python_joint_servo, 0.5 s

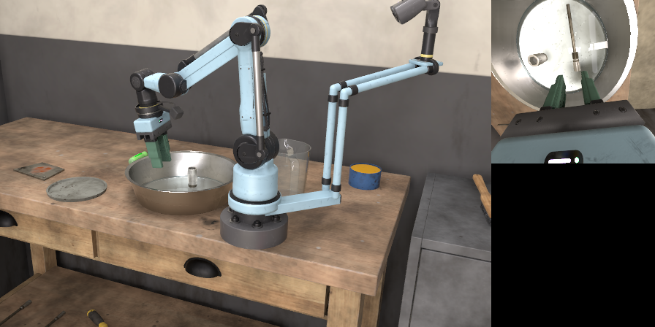R joints -34 5 123 -7 98 -12, 265 151 110, -5 -17 -98, -72 69 -8, 32. Camera -1021 462 586, 86 -37 -35, -39 -92 2
arm.servo_j([-0.596, 0.095, 2.155, -0.114, 1.705, -0.209])
arm.gripper.move(0.032)

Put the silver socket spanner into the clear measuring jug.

arm.servo_j([-0.611, 0.213, 2.255, -0.117, 1.778, -0.183])
